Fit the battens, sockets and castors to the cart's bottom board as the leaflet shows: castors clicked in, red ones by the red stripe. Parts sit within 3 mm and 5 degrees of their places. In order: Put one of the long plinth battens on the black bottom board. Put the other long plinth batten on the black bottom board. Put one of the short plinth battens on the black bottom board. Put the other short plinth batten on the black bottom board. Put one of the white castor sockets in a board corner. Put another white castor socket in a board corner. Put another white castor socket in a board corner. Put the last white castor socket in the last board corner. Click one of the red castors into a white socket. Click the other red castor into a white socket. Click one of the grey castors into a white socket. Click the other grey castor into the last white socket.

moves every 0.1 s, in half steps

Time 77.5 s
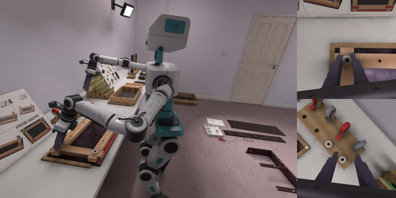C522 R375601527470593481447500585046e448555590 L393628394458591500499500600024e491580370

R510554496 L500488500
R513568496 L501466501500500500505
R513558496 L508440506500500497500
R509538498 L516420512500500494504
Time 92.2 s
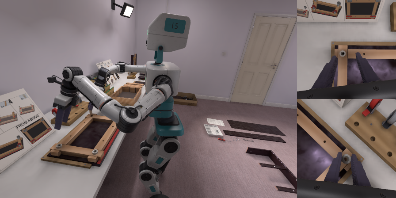C522 R404616472464591481453500588025e441560560 L399600398466594500499500600051e484571372

R508512490
R500510500
hold
hold
R501502501
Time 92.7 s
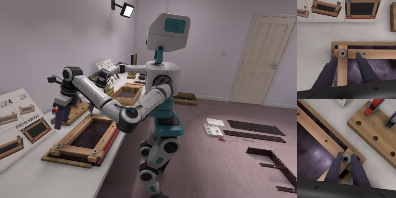C522 R405617472464591481453500588025e441560559 L399600399466594500499500600051e484571372

R501504501
R500508500
R500510500
R500512500
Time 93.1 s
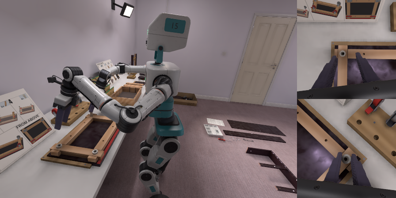C522 R405619472464591481453500588025e441561559 L399600399466594500499500600051e484571372

R500512500
R500510500
R500510500
R500510500
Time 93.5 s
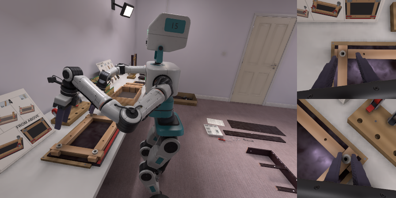C522 R405622472464591481453500588025e441563559 L399600399466594500499500600051e484571372

R500510500
R500512500
R500512500
R500510500
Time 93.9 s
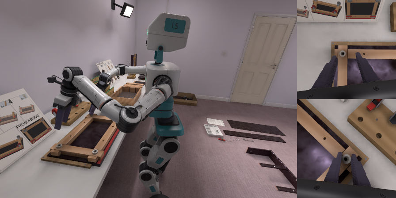C522 R405624472464591481453500588025e441564559 L399600399466594500499500600051e484571372

R500510500
R500512500
R500512500
R500510500
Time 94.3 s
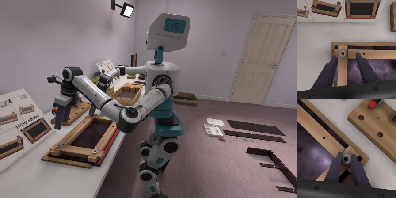C522 R405626472464591481453500588025e441565559 L399600399466594500499500600051e484571372

R500510500
R500508500
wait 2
R501504501500500500515
hold
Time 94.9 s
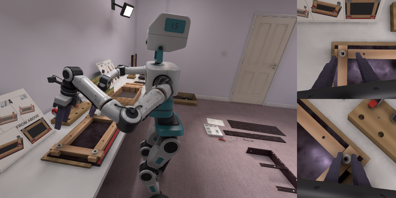C522 R405627472464591481453500588025e441566559 L399600399466594500499500600051e484571372

hold
hold
hold
hold
R499496499
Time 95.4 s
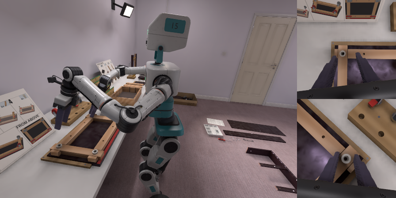C522 R405628472464591481453500588040e442566560 L399600399466594500499500600051e484571372

R499482499
R501464507
R507452532501500499500
R508446554502500496500
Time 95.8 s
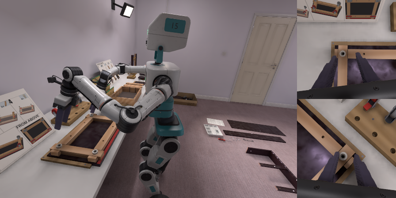C522 R406620477464591481453500588040e441562562 L399600398466594500499500600051e484571372

R509448570502500496500
R510450577502500496500
R513452580503500495500
R513454580503500495500
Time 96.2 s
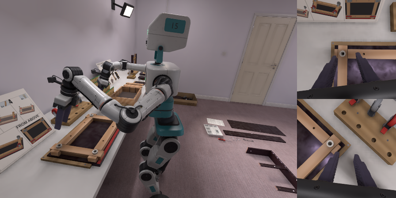C522 R408609492467592482453500588040e444557577 L399600399466594500499500600051e484571372

R512458576503500495500
R512462567
R509472549503500497500
R505482530503500497500
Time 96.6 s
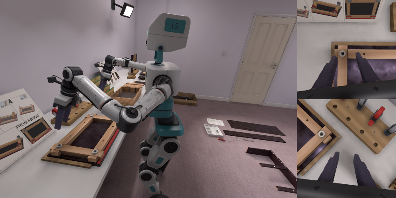C522 R411601506469594483453500588040e448554589 L399600399466594500499500600051e484571372

R501492513
hold
hold
hold
B500500498
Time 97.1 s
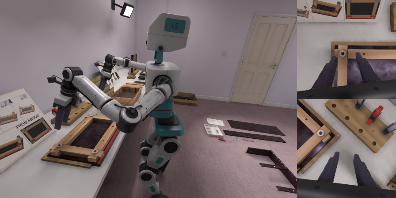C522 R411600508470594484453500588040e448553590 L399600399466594500499500600051e484571372

B500500486
B500500468
R500500503 L498500504 B500500455
B500500451
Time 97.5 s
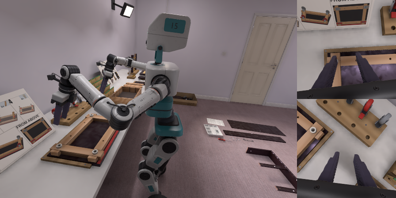C522 R412600518468594487461500592040e456553597 L391600411466594503507500600051e473571377

B500500458
B500500473
hold
R500500497 L502500496
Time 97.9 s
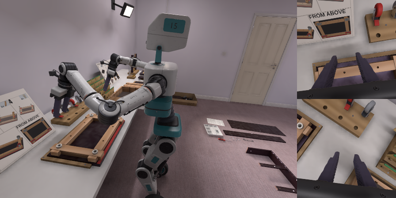C522 R414600529467594489469500595040e466553604 L384600424466594505516500599051e462571383

hold
hold
hold
R500500500 L488504514
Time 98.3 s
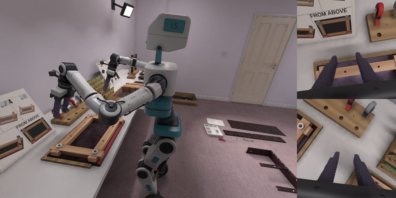C522 R414600529467594489469500595040e465553603 L384600423466594505516500599051e463571382

L474508531
L457512554500500503500
L444516572500498506500
L436518582
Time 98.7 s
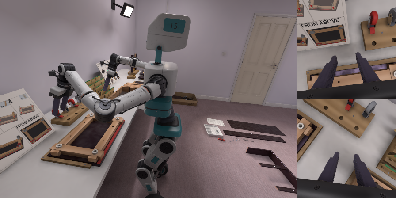C522 R414600529467594489469500595040e465553603 L375603434465593505515500599051e454572391

L432518583498500504500
L432518583500500506500
L435518583500498506500
L435518580500498506500
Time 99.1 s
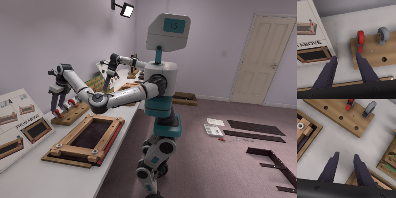C522 R414600529467594489469500595040e465553603 L361607453463593505514501599051e443572409

L438516577
L451512560500500506500
L468508539
L483504518
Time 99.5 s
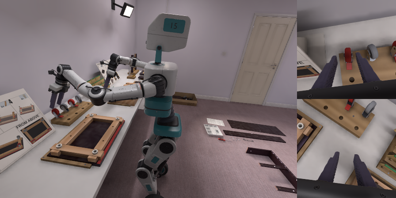C522 R414600529467594489469500595040e465553603 L351610465460592504514502599051e438569425

hold
hold
hold
L499514499
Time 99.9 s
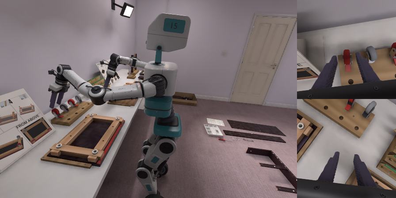C522 R414600529467594489469500595040e465553603 L350610467460591504514502599051e438569425

L499530499501502501500
L499544499
L499550499500502500500
L500552500500502500500
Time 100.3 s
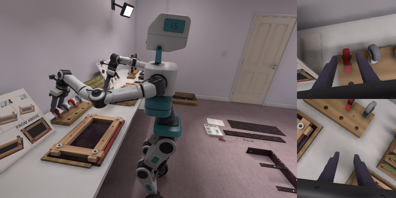C522 R414600529467594489469500595040e465553603 L349619467460591505515501599051e439574424

L500548500
L500534500
L500522500
hold
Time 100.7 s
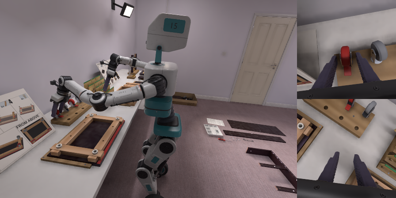C522 R414600529467594489469500595040e465553603 L349627466459591505516501599051e440578423

hold
L501500501500500500460
L501500501500500500460
L500500500500500500460
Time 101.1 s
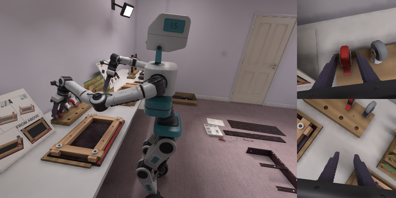C522 R414600529467594489469500595040e465553603 L349627467459591505516501599051e440578423

hold
L500500500501500499466
hold
hold
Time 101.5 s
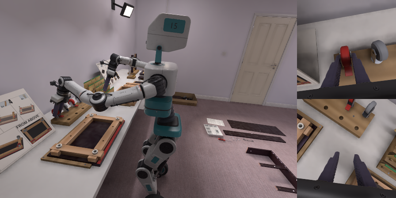C522 R414600529467594489469500595040e465553603 L349627466460591506516501599028e440578424

hold
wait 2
L500492500
L500480500
L500464500
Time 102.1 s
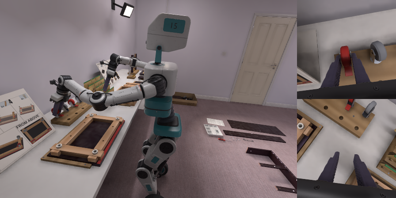C522 R414600529467594489469500595040e465553603 L349625467460591506516501599028e439577424

L504454496500502500500
L525450480500512500500
L547450460500524500500
L565468444500532500500
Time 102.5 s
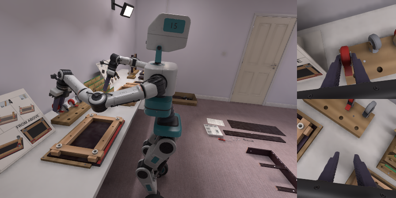C522 R414600529467594489469500595040e465553603 L356614461460591511528501596028e441574415

L576486437500538500500
L581498435500540497500
L581500435500538497500
L581500435500538497500
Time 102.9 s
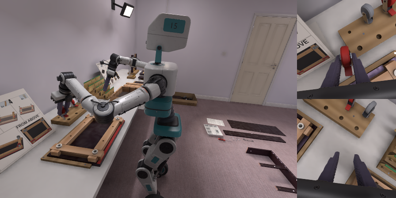C522 R414600529467594489469500595040e465553603 L374613446465591522555501584028e454577393

L581502435500540497500
L581502435501540499500
L581500435501538499500
L581500435499538499500
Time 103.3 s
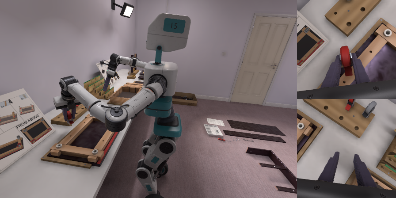C522 R414600529467594489469500595040e465553603 L392613432473591531577501564028e470574377

L581500435499540499500
L582500432500540497500
L582500432501540499500
L582500432500538500500
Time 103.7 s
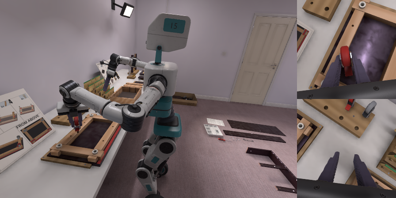C522 R414600529467594489469500595040e465553603 L409613417483591538592501538028e488566367

L583500434499538499500
L583500434500538497500
L582500432500538497500
L582500432500540500500
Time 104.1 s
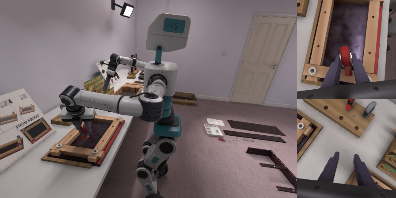C522 R414600529467594489469500595040e465553603 L425613404494591541599500514028e503553364

L580500433500538500500
L571500441499534499500
L555502453499528499500
L530508473500516500500
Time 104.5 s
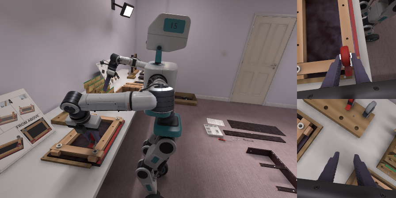C522 R414600529467594489469500595040e465553603 L441613391504591541599501488028e513545364

L510512491
L501510499
hold
hold
hold
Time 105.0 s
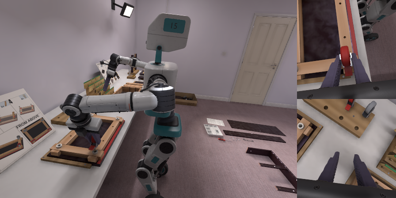C522 R414600529467594489469500595040e465553603 L442615390505591541599501486028e513544364

L499500501499500499500
L500504500
L500508500499500499500
L500510500
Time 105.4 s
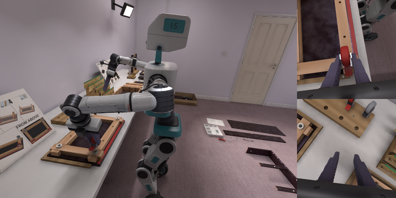C522 R414600529467594489469500595040e465553603 L442617390506591540599499486028e512545364

L501510501
L503510500
L500510500
L499510499
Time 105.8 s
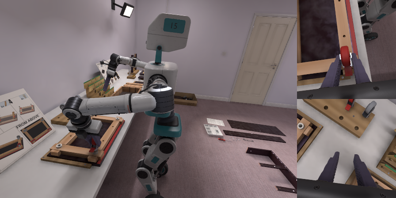C522 R414600529467594489469500595040e465553603 L442619390506591540599499486028e512545364

L500512500
L500512500
L500510500
L500510500
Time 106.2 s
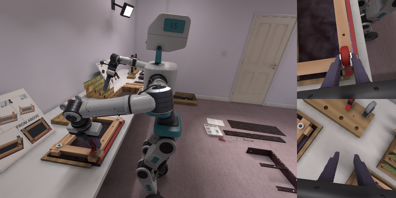C522 R414600529467594489469500595040e465553603 L442621390506591540599499486028e512545364

L499510501
L500512500
L500516500
L500522500
